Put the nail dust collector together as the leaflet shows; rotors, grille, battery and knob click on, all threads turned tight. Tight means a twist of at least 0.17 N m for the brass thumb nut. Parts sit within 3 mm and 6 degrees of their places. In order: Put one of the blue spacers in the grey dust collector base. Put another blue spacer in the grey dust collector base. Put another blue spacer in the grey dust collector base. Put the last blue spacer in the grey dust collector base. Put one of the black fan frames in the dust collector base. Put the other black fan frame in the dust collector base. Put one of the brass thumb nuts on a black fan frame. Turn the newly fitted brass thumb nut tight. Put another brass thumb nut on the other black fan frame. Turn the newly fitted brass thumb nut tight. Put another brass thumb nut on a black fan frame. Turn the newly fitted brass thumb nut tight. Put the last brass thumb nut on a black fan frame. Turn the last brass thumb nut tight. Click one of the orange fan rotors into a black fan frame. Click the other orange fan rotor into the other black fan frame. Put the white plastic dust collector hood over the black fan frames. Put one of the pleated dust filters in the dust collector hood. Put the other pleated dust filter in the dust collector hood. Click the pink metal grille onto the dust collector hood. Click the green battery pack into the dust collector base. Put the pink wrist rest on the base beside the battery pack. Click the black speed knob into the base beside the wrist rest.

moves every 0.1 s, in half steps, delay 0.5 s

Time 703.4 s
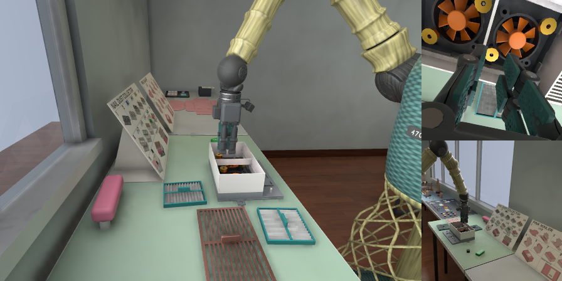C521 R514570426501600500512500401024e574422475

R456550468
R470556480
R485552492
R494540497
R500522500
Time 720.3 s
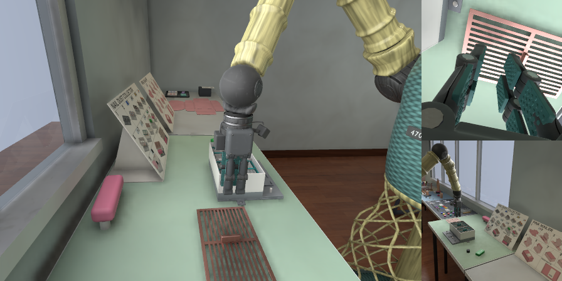C521 R519573373501600501512501401026e568427435

R500522498
R500506500
hold
hold
R502518502
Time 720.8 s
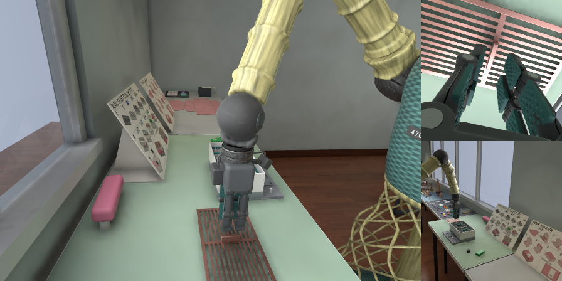C521 R518585361501600501512500401026e564436424

R503534504
R504540502e485524492
R500534500
R500520500
hold
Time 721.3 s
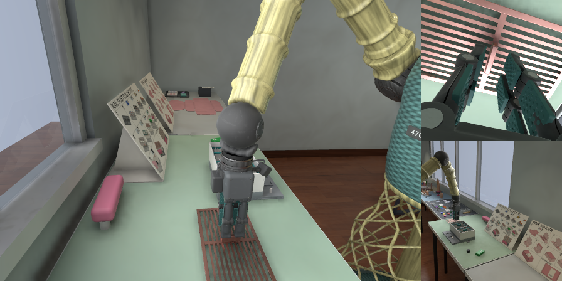C521 R518589361500600500512500401026e563438422

hold
R500502502500500500490
R500502500500500500490
R500502500500500500490
R500502498500500500485
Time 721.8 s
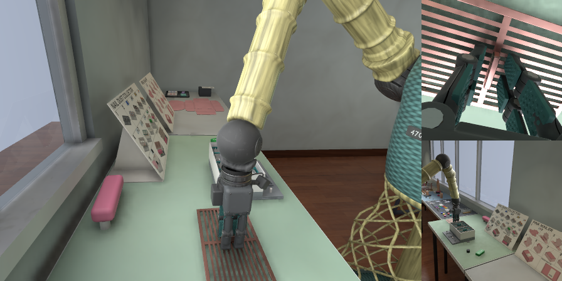C521 R518597361501600500512500401026e560442420

hold
hold
R500500500
hold
hold
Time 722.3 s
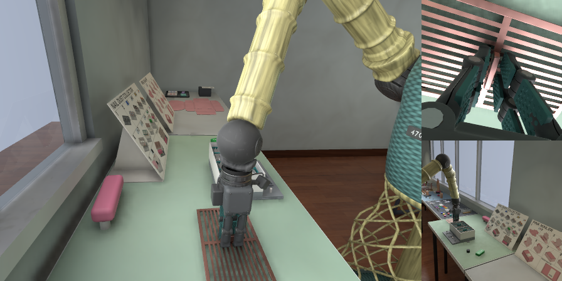C521 R518597361501600500512500401016e560442420

hold
R500476500
R502450502
R501426508
R502414514
R503412525e530446552
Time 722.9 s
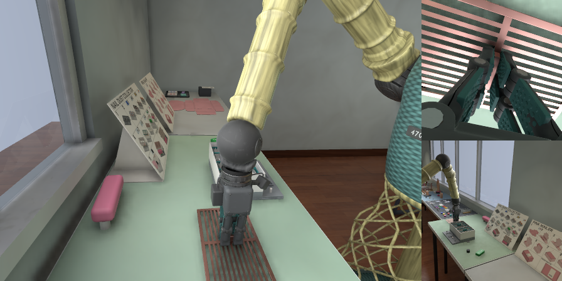C521 R518597361501600500512500401007e560442420

R504416537500500500500e529450560
R506426553e528452568
R508436569e529454572
R508452586e529460578
R510466600e526468582
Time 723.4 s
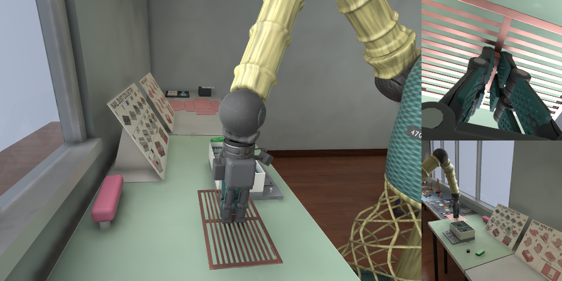C521 R519578365500600500512500401007e567430429

R511484608500502498500e522474581
R509496610e519482577
R509506610502502500500e517488575
R510510612
R510510612
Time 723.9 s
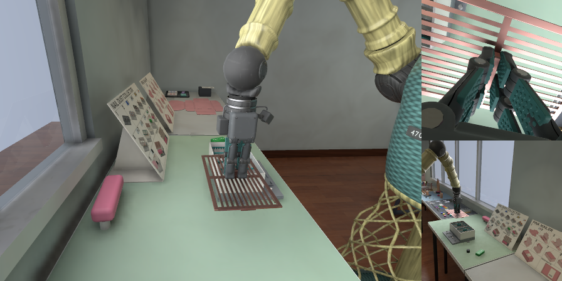C521 R521563385500600500512500401007e576418449

R509510610
R510516600502502500500e512502564
R508524584e506508553
R506532553e493512523
R501534522e484514498
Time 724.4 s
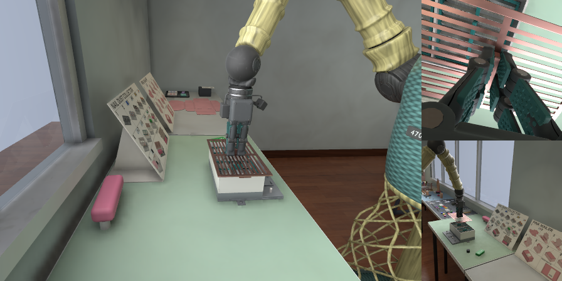C521 R524564415500600499510499401007e581415470

R500522504e487508490
Re497502494
hold
R502498500
hold
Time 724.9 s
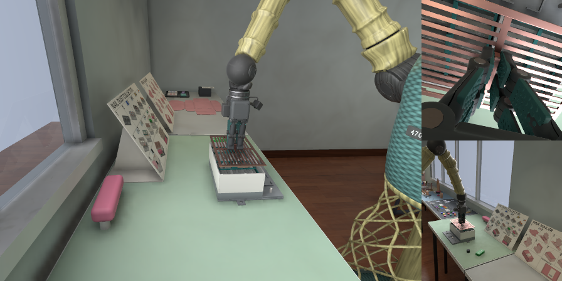C521 R526571434500600500509500400007e582417481

R500504498500500498500
R502510498
R502514500
R500512500
R500506498
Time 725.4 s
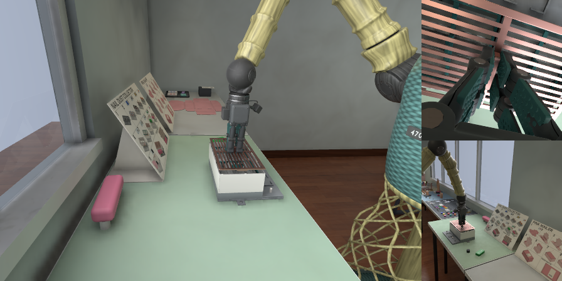C521 R526572434500600500509500400007e581417481

R500502500
hold
hold
R500508500
R500516500
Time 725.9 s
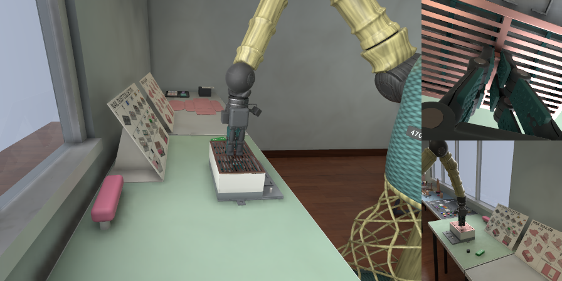C521 R527575434501600500509500400007e579419480

R500524500
R500532500
hold
hold
R500524500
R500516500
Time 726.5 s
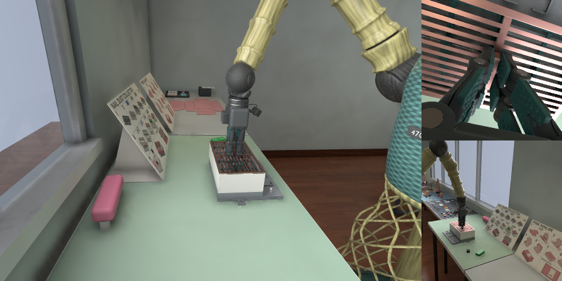C521 R527575434501600500509500400007e579419479

R500508500
R500502500
R500500500
hold
hold
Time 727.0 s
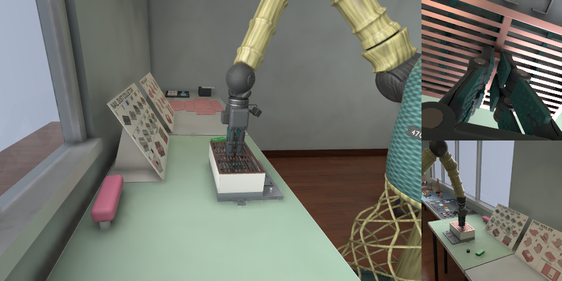C521 R527575434501600500509500400007e579419479

R500500500500500500540
R502500500500500500540
R502500500500500500540
R500502500500500500540
R500500500500500500529
hold
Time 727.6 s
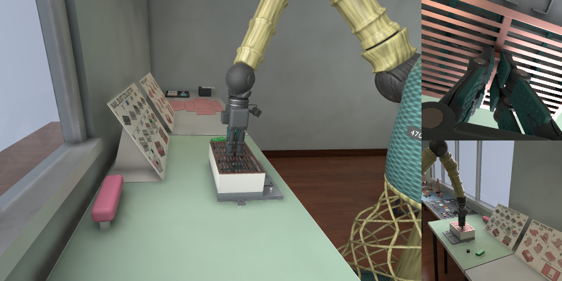C521 R527575434501600500509500400014e579419479

R500500498
hold
hold
hold
R500474500
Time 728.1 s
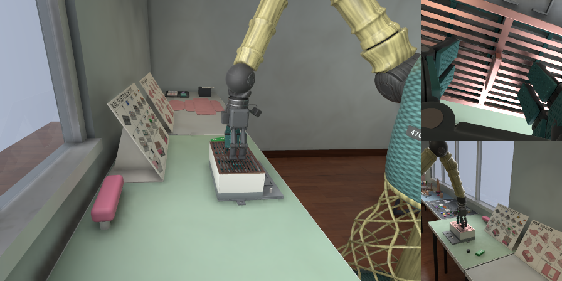C521 R527575434501600500509500400083e579419479

R500454504500502500500
R499454528500510500500
R495470558500522500500e531486542
R490492583500534500500e525494545
R489512601500540500500
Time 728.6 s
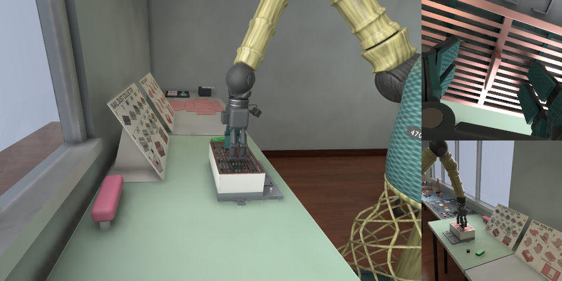C521 R526573434501600500509500400083e580418480

R491520606500542500500
R489522605500542500500
R489520607502542500500e506510537
R488520609502544500500
R488520609502544500500
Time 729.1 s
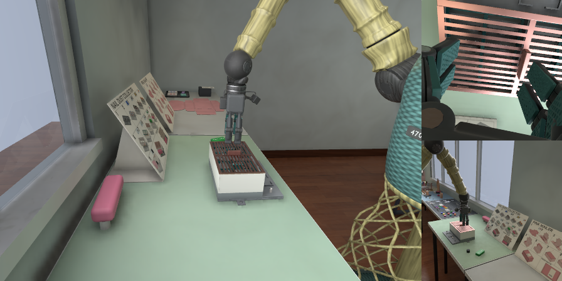C521 R525568451501600500486500401083e588415490

R489520605502542500500
R489520605502542500500e502518536
R491520608500542500500
R489522607500542500500
R489526601502540500500
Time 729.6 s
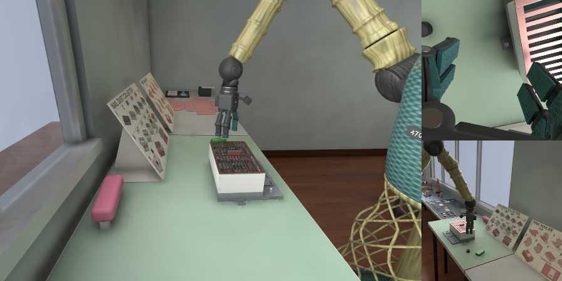C521 R523573478501600499451500413083e590417499

R490538581502534500500
R494548562502526500500
R498550536502514500500e472532513
R498542514502506500500e477526507
R498524502e484514498
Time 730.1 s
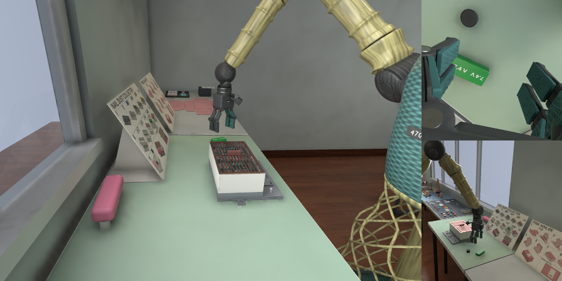C521 R520580510501600499419500442083e590424512

hold
hold
R500498496
hold
hold
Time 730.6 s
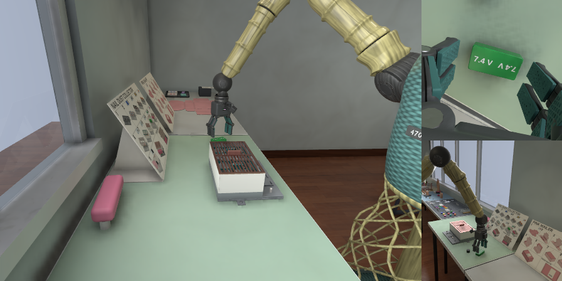C521 R520591519501600499412500453083e584432515

R500498498
hold
hold
R497512496
R495526495
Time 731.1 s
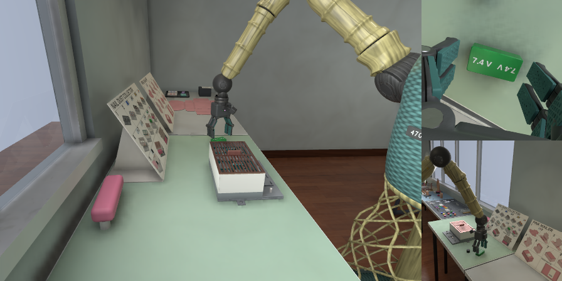C521 R519591519501600500412500453083e584431515

R494532497
R498528500
R502516500
hold
R500498498500498502500
hold
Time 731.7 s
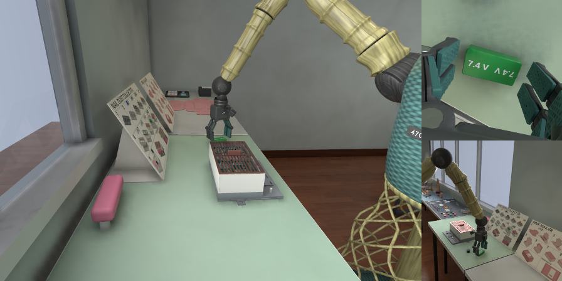C521 R518595518501600500412501453083e581435514

R500500498500500500500
R500498498500500500475
R500498498
hold
hold
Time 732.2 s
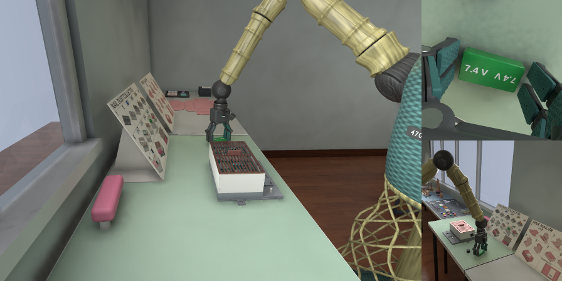C521 R518598518500600500412500452083e580436515

hold
hold
R500478498
R503454494500498500500
R508434483500494500500
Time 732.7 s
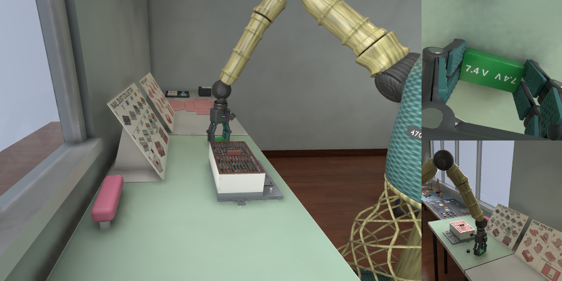C521 R519598518500600500412500452069e580436515

R514428467500488500500e542452489
R521434446500480500500e541450481
R531446425500472498500e534454472
R537460414500468498500e528460467
R538468406500466500500e522466466
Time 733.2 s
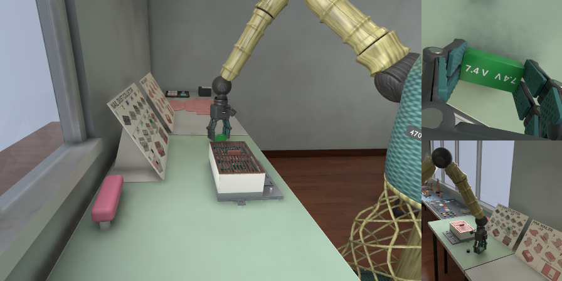C521 R519589516500600499413499450069e585430513

R540474404500464500500e518468468
R540474404500464500500e516470468
R538474404498464500500e516474468
R538474404498464498500e516476468
R538474404500464500500e516478468
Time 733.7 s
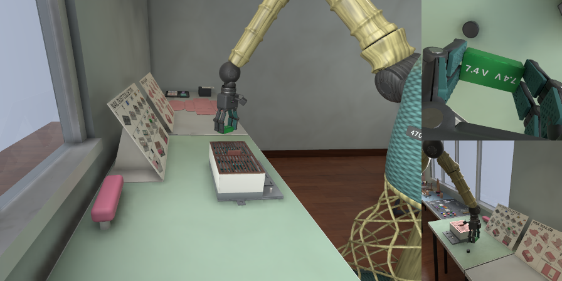C521 R527576496500600500429500430069e593418505

R538474404498464500500e516480470
R538474404498464500500e514482471
R538476404498466500500e511484473
R538482404498464500500e504488468
R538494404498464500500e494494463
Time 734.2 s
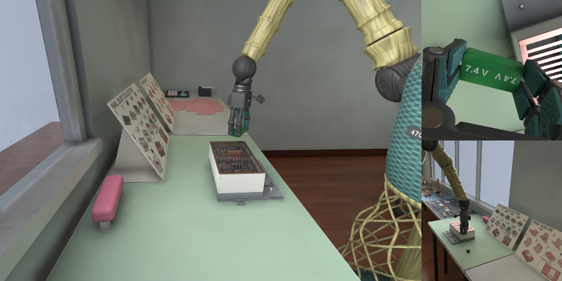C521 R537569470500600500457500410069e597410494

R535512412498468500500e479502455
R530530423498472498500e466510447
R523546440498478498500e457518444
R517558458498484500500e449524441
R509564473498490500500e445530437
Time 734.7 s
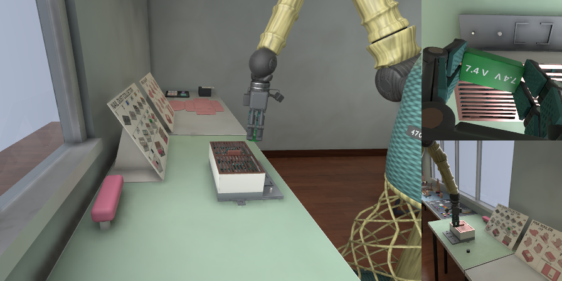C521 R547564444500600500489500401069e599405483

R504566480500494500500e448534435
R501558488e457532444
R502544496e467524456
R502522500
hold
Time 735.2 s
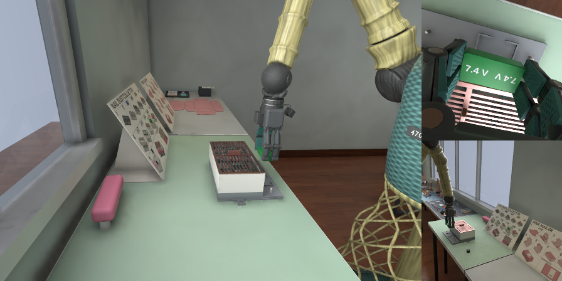C521 R553577430501600499508499400069e587409466

R500500500
hold
hold
hold
hold
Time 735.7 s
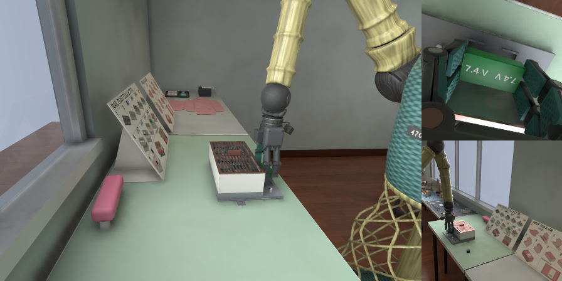C521 R553587428501600500509500400069e579415457

R501498504
hold
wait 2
R498516498
R498530500
R498530500
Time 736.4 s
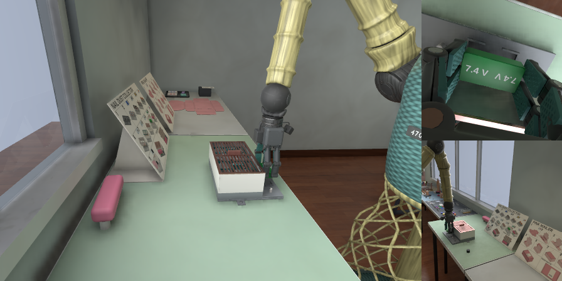C521 R553587429501600500509500400069e579415457

R502522500
R502518500500500502500
R502520500
R500522498
R500526498
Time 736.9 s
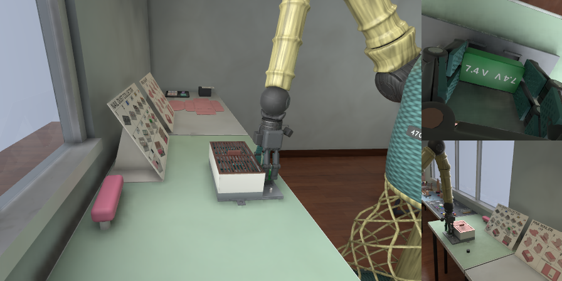C521 R553591429501600500509500400069e576418453

R500528498
hold
hold
R500520498
R500510498
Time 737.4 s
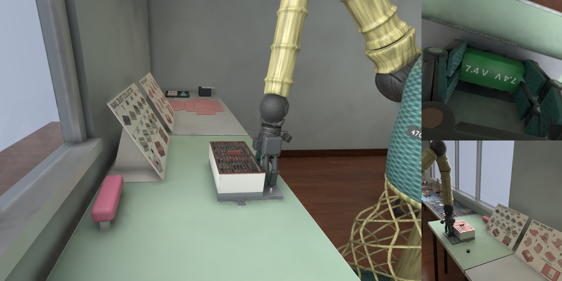C521 R553594429500600500509500400069e573420450

R500502498
R500496498
R500494498
hold
hold
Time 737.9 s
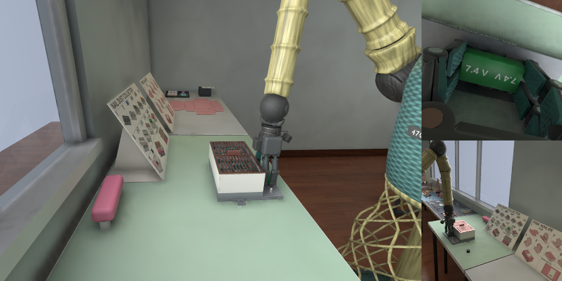C521 R553594429500600500509500400069e574420449

R500494498500500500510
R500494500500500500507
hold
hold
R500496498
R500484498
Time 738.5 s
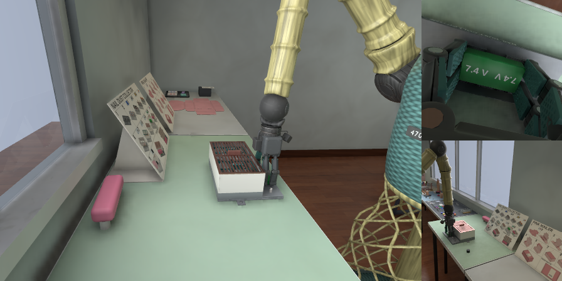C521 R553594429500600500509500400069e574420449

R502474500
R502474500
R500482500
hold
R500498498
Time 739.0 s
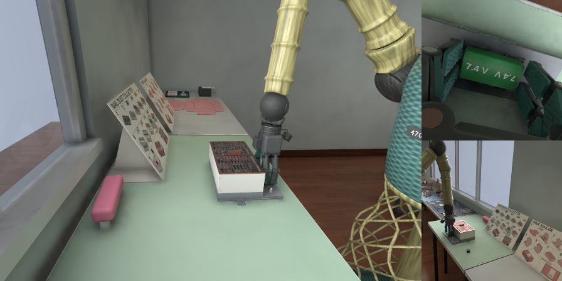C521 R553592429500600500509500400076e576418451

hold
R500500500
R500488502500500500492e508494513
R498468500e524482533
R494444497500502500500e538472551
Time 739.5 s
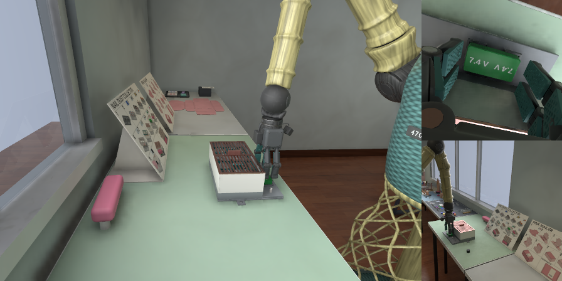C521 R553588429500600500509499400076e579415455

R489428495502504500500e545468562
R475424489500510500500
R460430485500516500500
R442440481500522500500
R425454473500528500500
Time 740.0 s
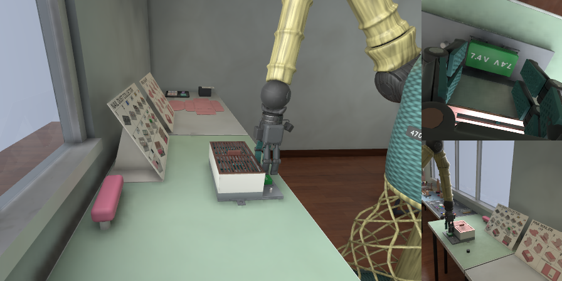C521 R552582429500600500509500400068e584412461

R409470469500534500500e479514487
R403490468500536500500e463524473
R401502466500538500500e453530460
R402508464500538502500
R402510464500538502500
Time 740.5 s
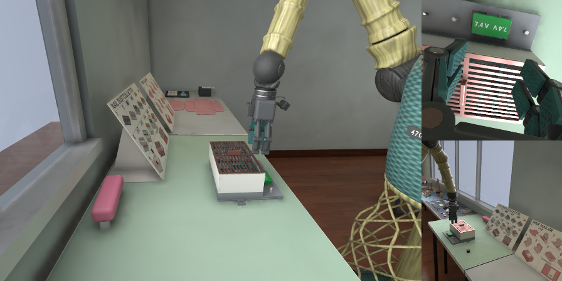C521 R539564424500600500492500400068e591407470

R400512463500536502500
R399512465498536502500
R401512466498538502500e453546456
R401512466500538502500e455550454
R401512466500538502500e456552450
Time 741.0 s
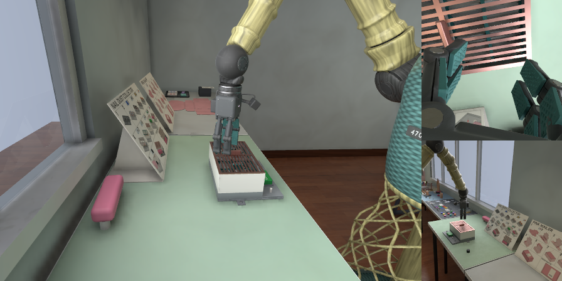C521 R515564417500600500461501408068e581413462

R401512466500538502500e458556448
R401512466500538502500e458560448
R401512466500538502500e458566450
R401512468500538502500e458570452
R401512468502536502500e459578453
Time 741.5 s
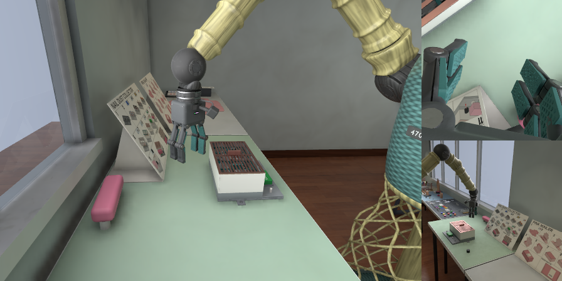C521 R485567407501600500428500430068e565429447

R401512466502536502500
R407516468500536504500
R419524472500532504500
R440530480500522502500
R467536490500512502500
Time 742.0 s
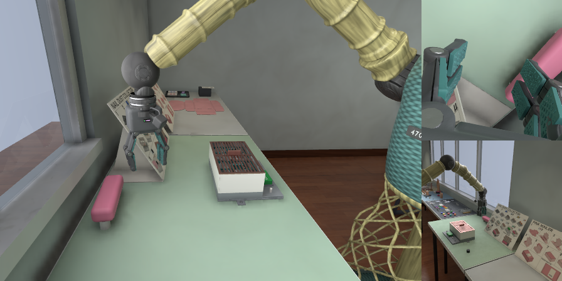C521 R458570398501600500409501460068e553448434

R488530499
hold
hold
hold
hold
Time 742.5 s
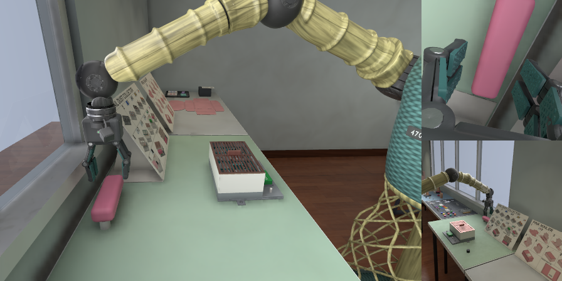C521 R439577392501600500401501483068e544471425

hold
R500482502
R500462502
R500440500
R502428500
R500422500
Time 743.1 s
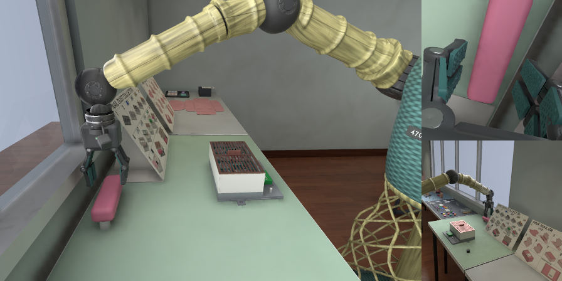C521 R439579392500600500401500483068e544472425

R502428500
R500442498
R500462498
R500480498
hold
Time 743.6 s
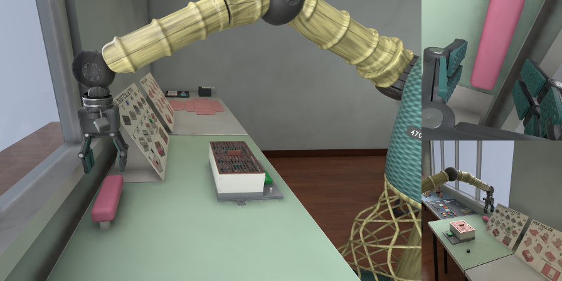C521 R438565392499600500401499483068e547463426

hold
hold
hold
hold
R500504498e497504506
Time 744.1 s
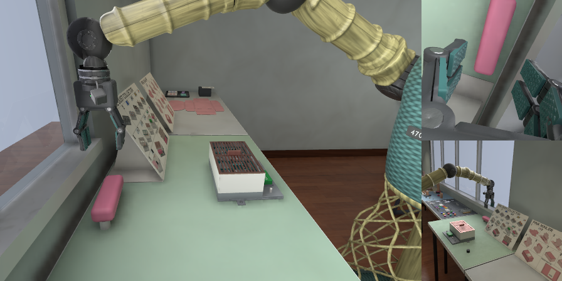C521 R438553392500600500401500483068e549459426

R499540496e492520503
R499578496e484538496
R499594494e483546494
R499588496
R500566498
R500548500
R500524498
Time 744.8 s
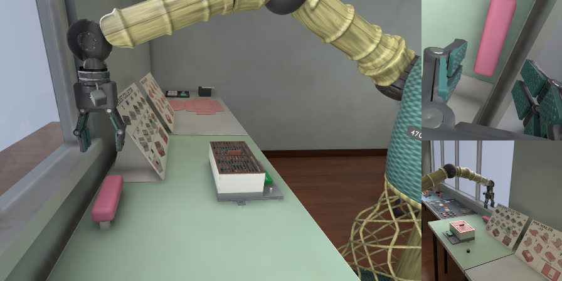C521 R439559391500600500401500483068e547464426

hold
hold
R502498500
R500498500
R500482500
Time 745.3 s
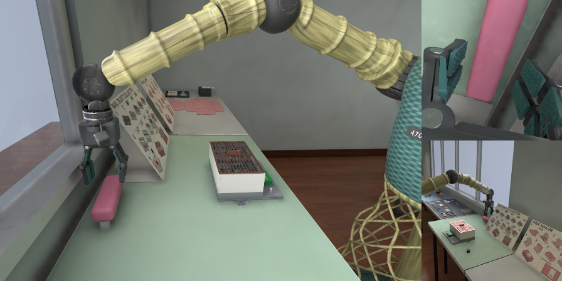C521 R438579391500600500401500483068e544473425

R500462500
R502440500
R502428500
R500424500
R500428498
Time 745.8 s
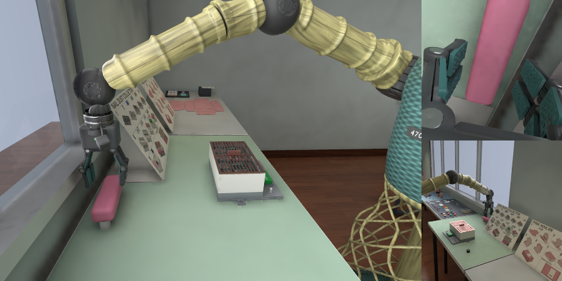C521 R438578391500600500401500483068e544472425

R500442498
R500460500
R500480500
hold
hold
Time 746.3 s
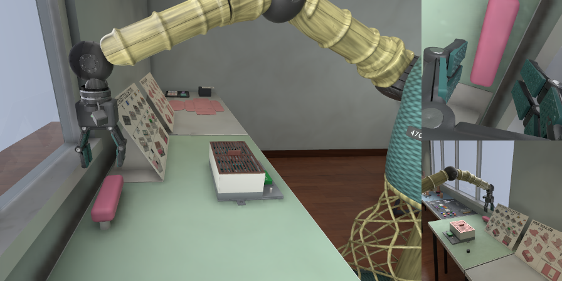C521 R438561391499600500401499483068e548463425

hold
hold
R502498500
R502504500
R500540498
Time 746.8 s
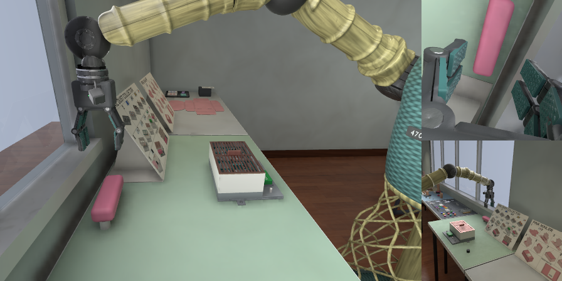C521 R438554391500600500401500483068e548461425

R500578498e482536500
R500596498e482542500
R500588498e482542498
R500568498
R500546502
R500524500
hold
